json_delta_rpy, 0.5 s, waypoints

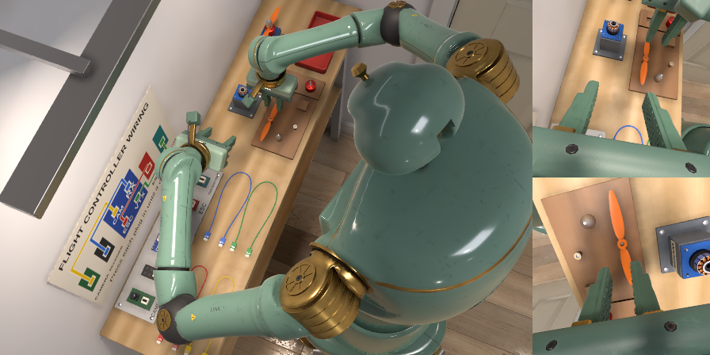R 448 -125 80, -2 5 -100, 96 26 0, 22. L 468 45 162, 18 -68 -71, -97 -25 0, 50. Base. Camera -36 372 1427, 26 -23 -94, -79 -61 -7

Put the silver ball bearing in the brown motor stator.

{"right": {"position": {"x": -60.4, "y": -3.7, "z": -48.0}, "rotation": {"roll": 8.4, "pitch": 3.0, "yaw": 0.2}}, "left": {"position": {"x": 0.3, "y": 0.0, "z": -0.2}}, "base": {"forward": -0.2, "left": -0.1, "turn_left": 0.0}}
